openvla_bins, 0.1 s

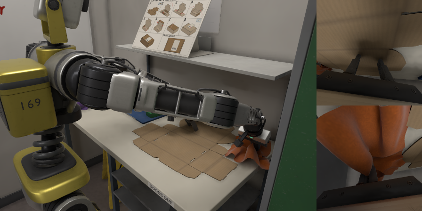R 409 174 937, 37 65 66, -70 -27 66, 2. L 173 104 1132, 44 73 52, -41 -35 84, 50. Base. Camera 550, 0 -92 -39

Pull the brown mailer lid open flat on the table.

128 128 128 128 128 128 4 128 128 128 128 128 128 116 128 128 128
